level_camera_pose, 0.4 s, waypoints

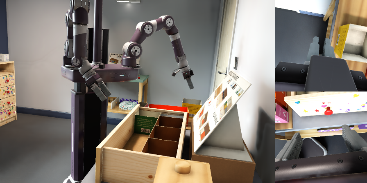R -147 305 1266, 64 77 -9, -13 -1 -99, 94. L 406 325 1772, 42 90 -9, -21 0 -98, 14. Base. Camera 498, 1 21 98, 100 -6 0
R463576567564577491487499401094 L601581693542590491479500402014 B500500500

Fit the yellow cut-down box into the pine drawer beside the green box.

R463577565564576492487500401094 L601581692542590492479501402014 B546435500
